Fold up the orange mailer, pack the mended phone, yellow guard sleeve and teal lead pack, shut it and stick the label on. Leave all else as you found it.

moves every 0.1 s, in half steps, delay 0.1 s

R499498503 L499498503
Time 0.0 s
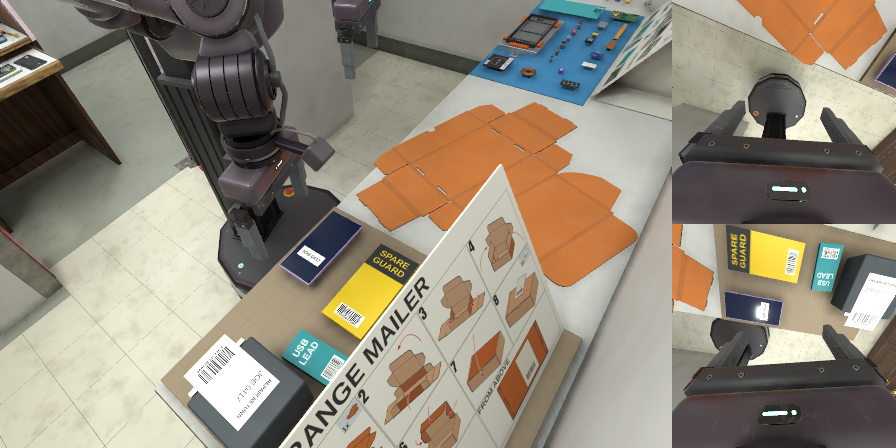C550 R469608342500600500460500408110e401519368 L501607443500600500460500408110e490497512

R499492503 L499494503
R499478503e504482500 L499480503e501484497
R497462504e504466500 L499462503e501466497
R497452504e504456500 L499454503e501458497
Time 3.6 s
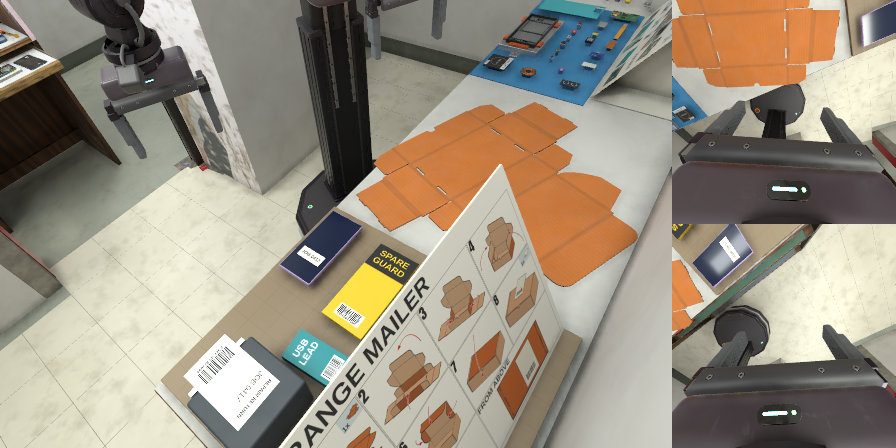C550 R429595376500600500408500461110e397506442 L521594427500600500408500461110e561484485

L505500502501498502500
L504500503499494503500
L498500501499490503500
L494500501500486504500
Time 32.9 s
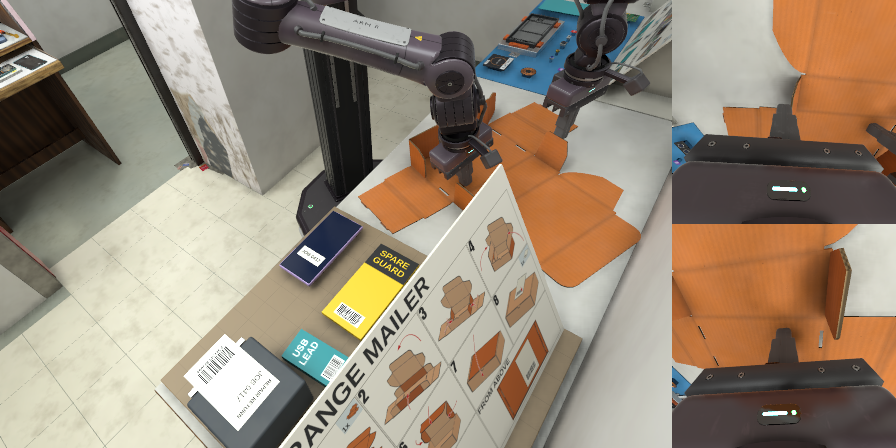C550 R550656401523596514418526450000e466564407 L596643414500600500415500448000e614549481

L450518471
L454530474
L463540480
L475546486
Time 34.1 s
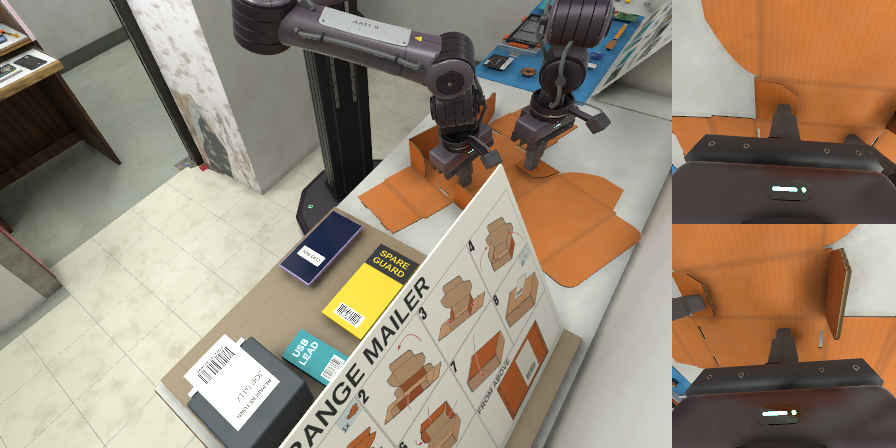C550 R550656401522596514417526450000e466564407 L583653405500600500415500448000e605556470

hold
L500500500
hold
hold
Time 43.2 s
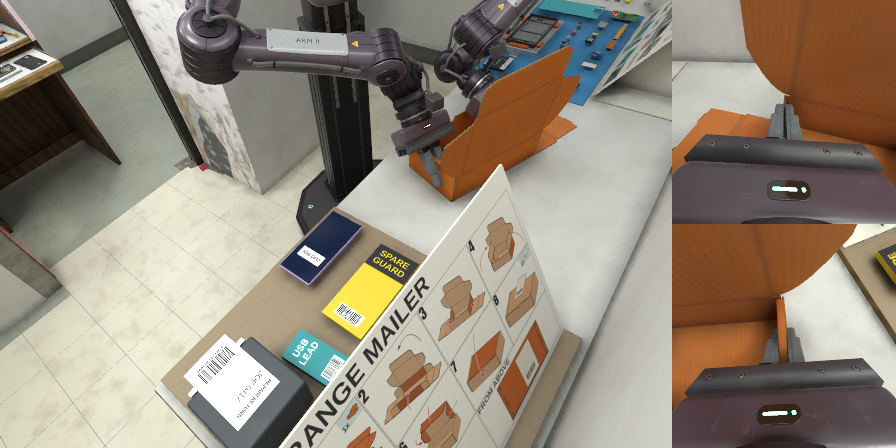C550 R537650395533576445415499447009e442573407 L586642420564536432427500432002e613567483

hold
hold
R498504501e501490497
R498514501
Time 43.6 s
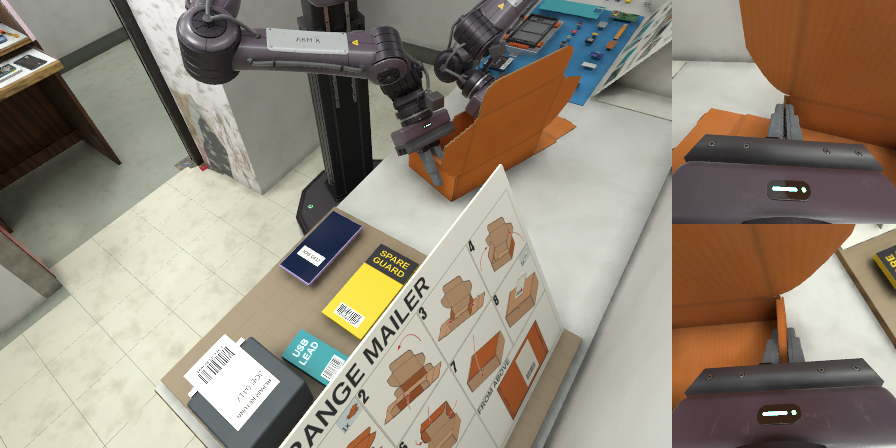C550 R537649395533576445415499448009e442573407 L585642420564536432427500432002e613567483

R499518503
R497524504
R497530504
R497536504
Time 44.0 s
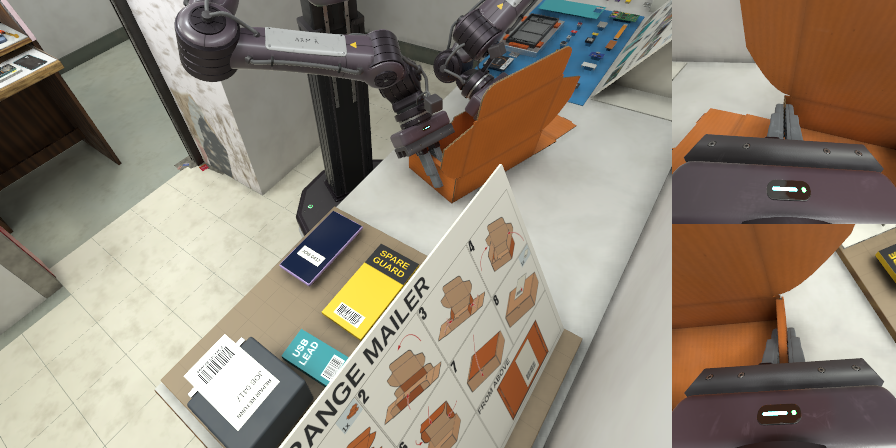C550 R537650395535576445415500447009e442572407 L585642420564536432427500432002e613567483

R497536504
R497536504
hold
R497534504
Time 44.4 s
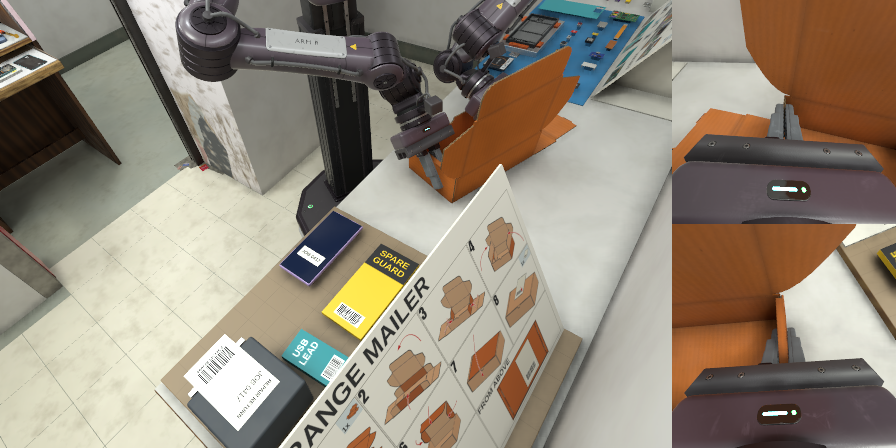C550 R537651395534576445415500447009e442573407 L585642420564536432427500432002e613567483

R497534504
hold
hold
R497526504 L501502502501500502524
R498520505501500502495
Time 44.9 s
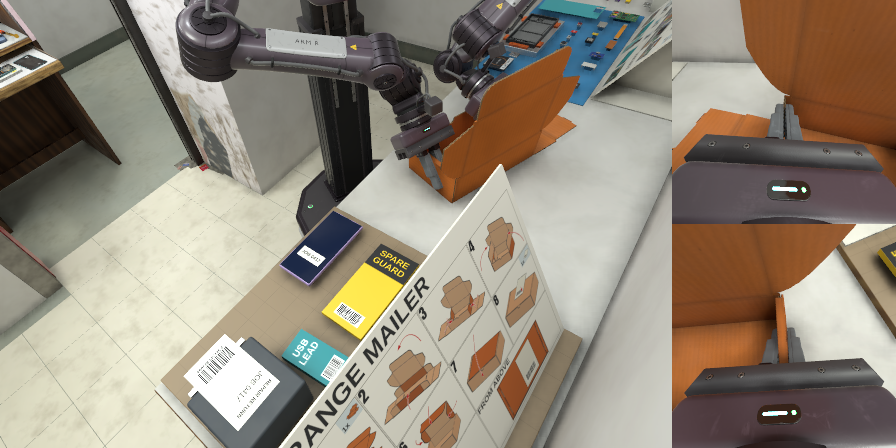C550 R537651395534576445415500447009e442573407 L585642420564536432427500432002e613567483

R498514505
R500508504
L500498500500498500500
L499496503503500501500
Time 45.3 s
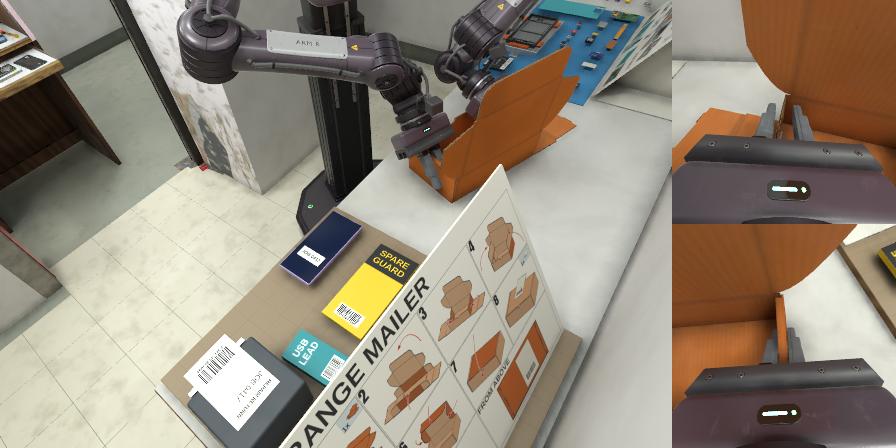C550 R537651395534576445415500447009e442573407 L586643420563536432427500432026e613567483

L498488505512510510500
L496476511522520518500
L494468519534532523500e543398555
Re504496498 L488468526542540526507e545398587
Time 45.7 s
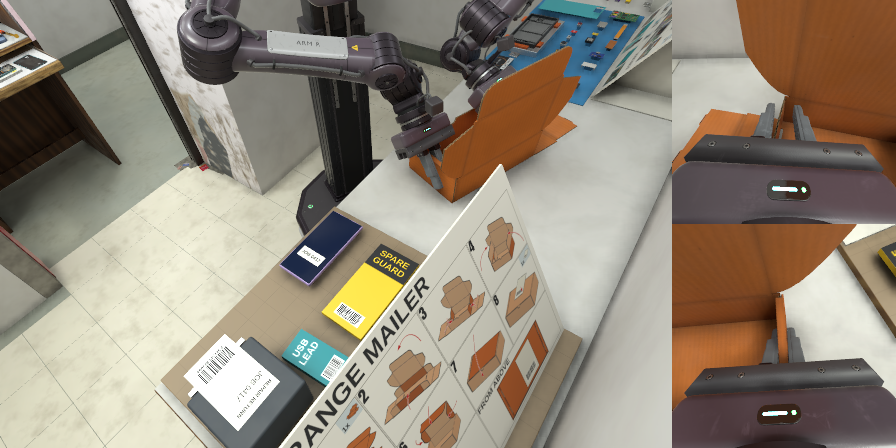C550 R537651395534576445415500448009e442573407 L585640421555547431422501438026e617561487

L483474529543548519500e540438612
R497506504 L481482534542554513514e529478613
L482490536540558505500e518502591
L481494538538558501519e506498557
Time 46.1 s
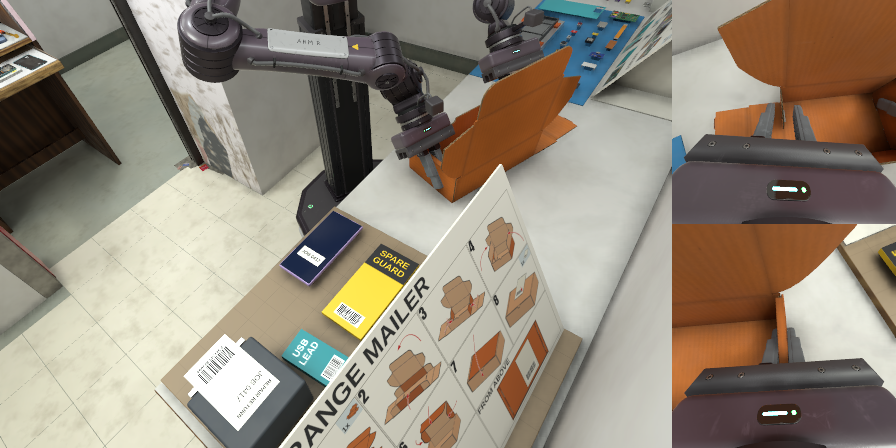C550 R537651395534576445415500448009e442573407 L582635427523575437405504470026e625546510

L476498541537558498500
L470500544536560496503
L461502553532562493500
L455502558529562490503
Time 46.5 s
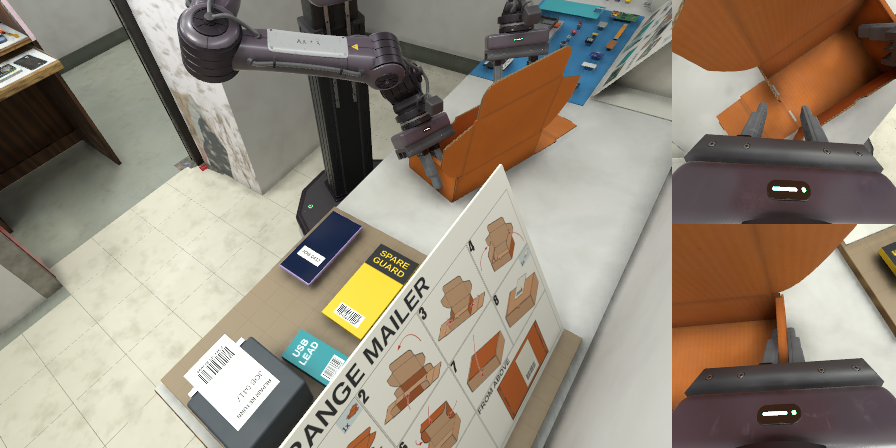C550 R537651395534576445415500447009e442573407 L577634436499590456402507517048e626544518

L449504563528562489500
L447506564530562488500e487474433
L445508565527562487500e483472424
L450516562523558489503
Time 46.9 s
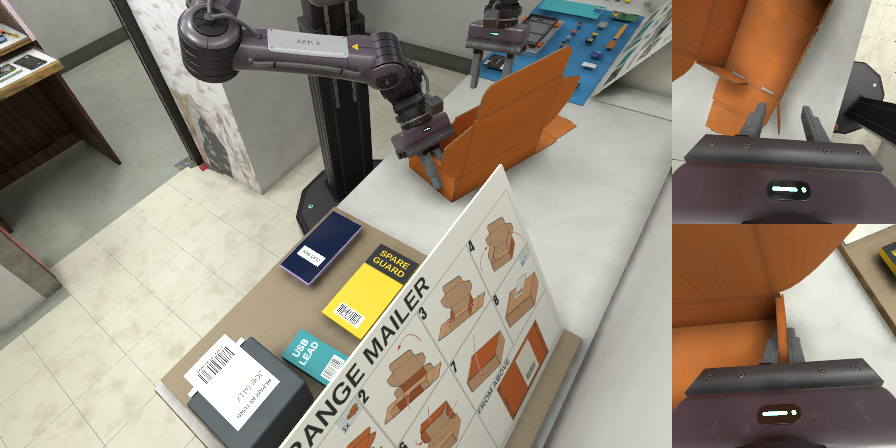C550 R537651395534576445415500448009e442573407 L567635450491598480422506563051e625540509

L467552550513542498500
L490584534501522511500e512564521
L519578529492508520500e525570597
L541554524484502526500e520552649
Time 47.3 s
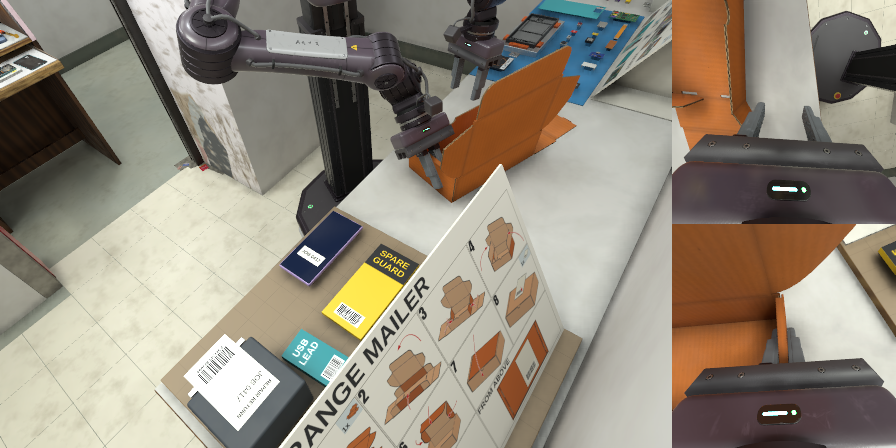C550 R537651395534576445415500447009e442573407 L559646461488599493447500585054e624545502

L555528517479498530500e503528665
L559508507478498533500e487512642
L556500483480500528500e487504582
L549498460486500520500
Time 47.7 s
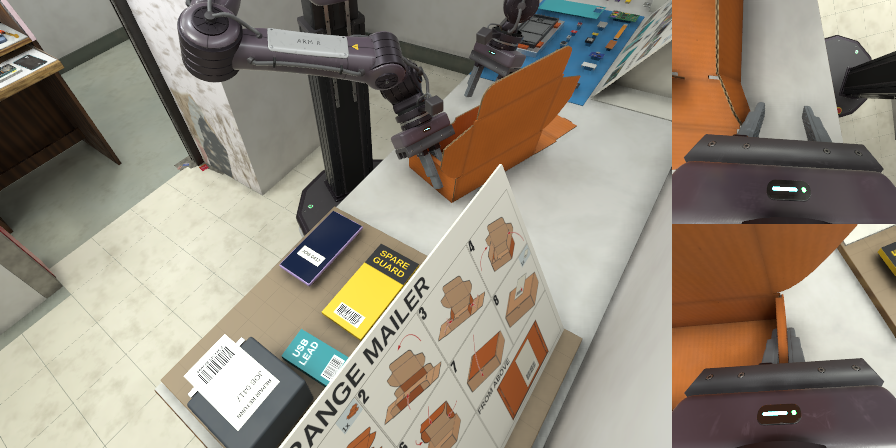C550 R537651395534576445415500448009e442573407 L571653465466592480447499585054e625552535

L529498441
L508500434501500497500
L484500436508500485500
L465498443514500478500
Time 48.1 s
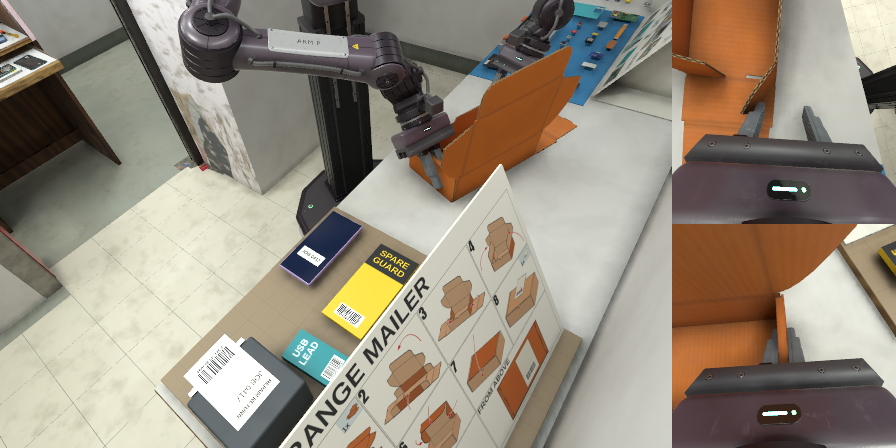C550 R537651395534576445415500448009e442573407 L578653453459588475447500585054e626553531

L450498458517500471500
L446498471519500471488
L455498473514500478500
L472498474505500488469
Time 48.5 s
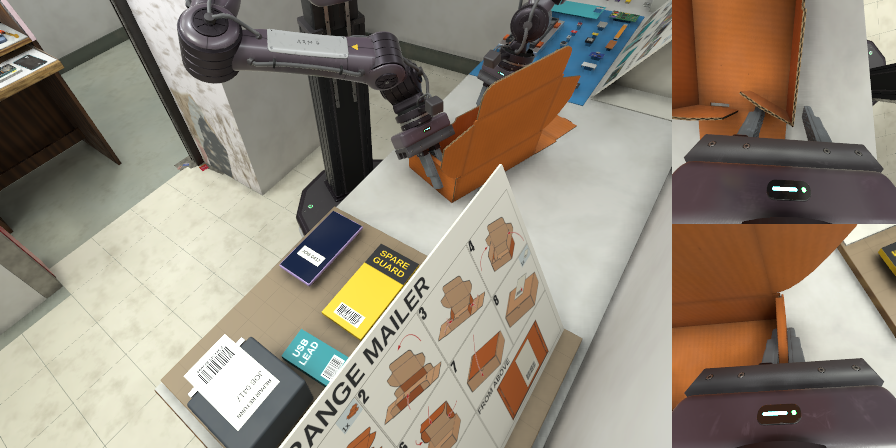C550 R537651395534576445415500447009e442573407 L569653443477596486447499585054e624553506

L487498486
L495498498
hold
L498494501
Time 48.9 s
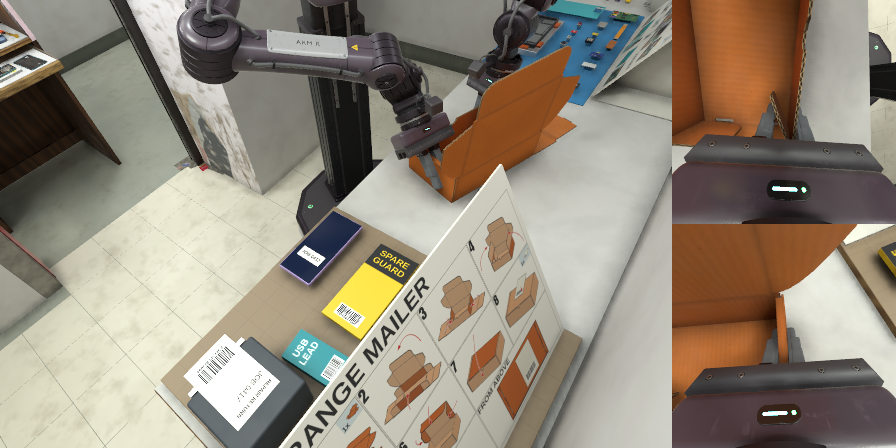C550 R537651395534576445415500447009e442573407 L565653439482598489447500585023e622553497

L502472504
L507444505
L508424507
L512420505502500499500e504462518
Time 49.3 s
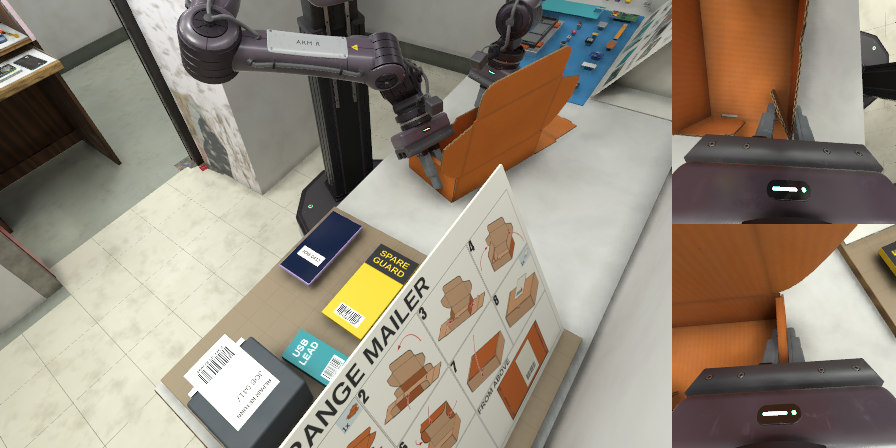C550 R537651395534576445415500447009e442573407 L566647440482598489447500585023e623550500

R496504500 L529444495503492501497
R492500497 L545472482505480506494
R484500490 L548490481509460513500
R478498482 L545498482511440517489
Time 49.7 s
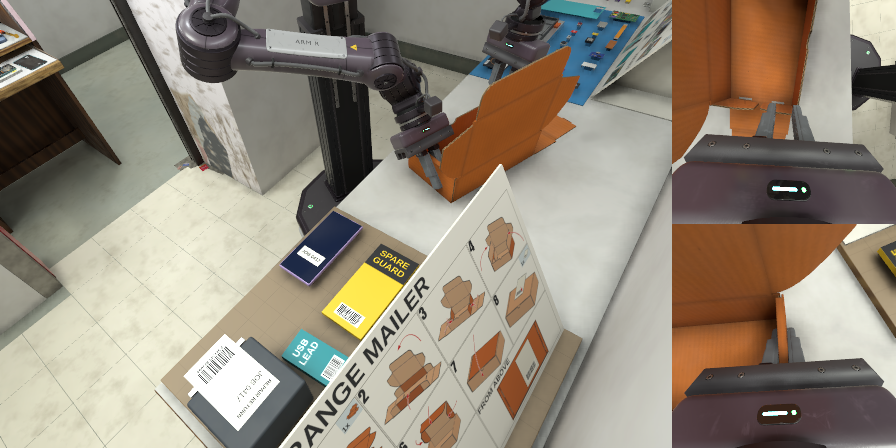C550 R536652395534576445415500447009e442573407 L572635439481598489441497581023e624545505

R471498477 L539502483514434520500
R468498476 L535502481514434520497
R471498477e479480497 L536500482512432521500
R474498479 L539502485512432521500
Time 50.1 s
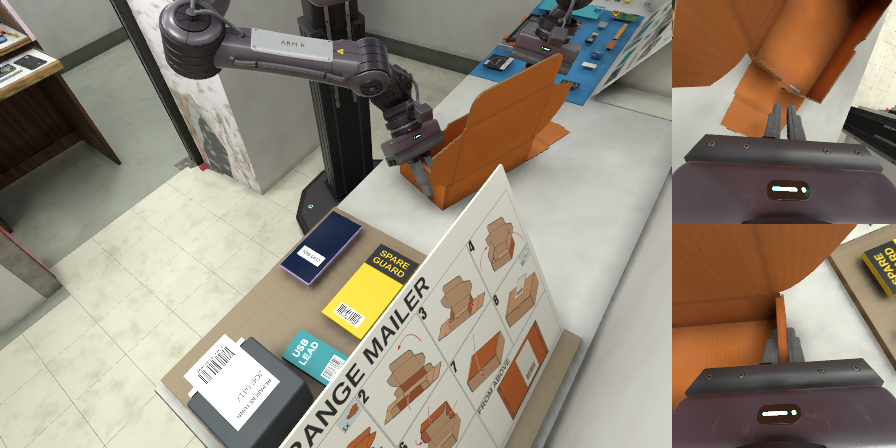C550 R530651389534576445415500447009e434569407 L583635433471595487410477537008e626548511

R481500485 L549504491512434521500e504504522
R487502491 L556510501515434522492
R492504497 L568520511513436522500
R496506502 L575536521514440524500
